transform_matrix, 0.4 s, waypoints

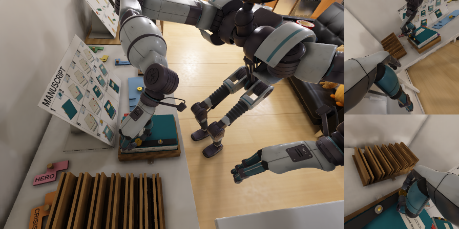R 745 183 83, 3 1 -100, 98 21 4, 7, tips 23 37 132, 27 76 134, 9 54 85. L 475 479 157, 0 0 -100, -92 39 0, 119, tips 22 14 152, 30 -130 154, 6 -130 154. Base. Camera 820 481 614, -37 -52 -77, -86 50 8
right matrix: -0.212 0.977 0.035 0.745 0.977 0.212 0.010 0.183 0.003 0.036 -0.999 0.083; gripper: 0.007; thumb: 0.023 0.037 0.132; index: 0.027 0.076 0.134; middle: 0.009 0.054 0.085
left matrix: -0.388 -0.921 0.003 0.475 -0.921 0.389 0.001 0.479 -0.002 -0.002 -1.000 0.157; gripper: 0.119; thumb: 0.022 0.014 0.152; index: 0.030 -0.130 0.154; middle: 0.006 -0.130 0.154
base: 0.000 0.000 0.000

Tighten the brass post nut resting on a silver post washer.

right matrix: 0.473 0.880 0.035 0.744 0.881 -0.473 -0.015 0.183 0.003 0.038 -0.999 0.084; gripper: 0.000; thumb: 0.026 0.048 0.128; index: 0.028 0.065 0.129; middle: 0.009 0.054 0.080
left matrix: -0.387 -0.922 0.003 0.475 -0.922 0.387 0.001 0.479 -0.002 -0.003 -1.000 0.157
